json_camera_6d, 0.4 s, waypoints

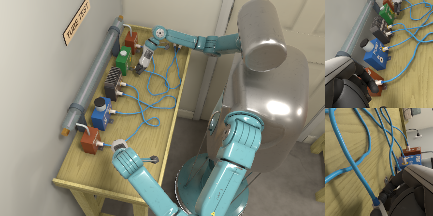R -131 -196 1448, -57 40 71, -16 80 -58, 3, tips 18 34 106, 19 58 108, 6 45 63. L -139 183 1005, -5 58 82, 44 75 -50, 15, tips 17 -26 107, 17 -69 107, 6 -43 74. Base. Camera 1108, 5 -58 -81
{"right": {"position": [-0.131, -0.196, 1.448], "rotation": [0.806, 0.446, 0.390, -0.161, 0.798, -0.580], "gripper": 0.003, "thumb": [0.018, 0.034, 0.106], "index": [0.019, 0.058, 0.108], "middle": [0.006, 0.045, 0.063]}, "left": {"position": [-0.139, 0.183, 1.005], "rotation": [0.898, -0.329, 0.291, 0.436, 0.748, -0.500], "gripper": 0.015, "thumb": [0.017, -0.026, 0.107], "index": [0.017, -0.069, 0.107], "middle": [0.006, -0.043, 0.074]}, "base": [0.000, 0.000, 0.000]}

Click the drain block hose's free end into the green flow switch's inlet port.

{"right": {"position": [-0.142, -0.193, 1.453], "rotation": [0.809, 0.429, 0.402, -0.140, 0.805, -0.577], "gripper": 0.000, "thumb": [0.019, 0.041, 0.102], "index": [0.020, 0.050, 0.104], "middle": [0.006, 0.045, 0.063]}, "left": {"position": [-0.139, 0.183, 1.005], "rotation": [0.899, -0.330, 0.290, 0.436, 0.749, -0.499], "gripper": 0.015, "thumb": [0.017, -0.025, 0.107], "index": [0.017, -0.068, 0.107], "middle": [0.006, -0.044, 0.074]}, "base": [0.000, 0.000, 0.000]}
